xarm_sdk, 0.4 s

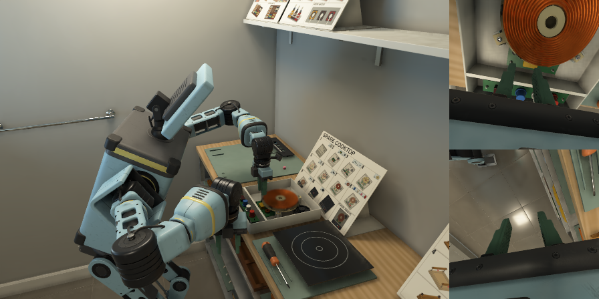R 352 -310 151, -1 1 -100, 100 5 -1, 44. L 485 122 93, 1 0 -100, 31 -95 0, 28. Base. Camera 395 -1115 855, -5 91 -42, 100 3 -4
right.set_servo_cartesian([351.8, -309.6, 151.1, -179.6, -0.8, 92.7])
right.set_gripper_position(341)
left.set_servo_cartesian([485.1, 122.0, 93.3, 179.8, -0.3, 17.8])
left.set_gripper_position(219)
base.move(0.0, 0.0, 0.0)

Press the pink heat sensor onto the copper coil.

right.set_servo_cartesian([352.0, -309.4, 151.1, -179.6, -0.8, 92.7])
left.set_servo_cartesian([523.5, 212.1, 93.3, 180.0, -0.4, 17.9])
base.move(0.0, 0.1, 0.0)
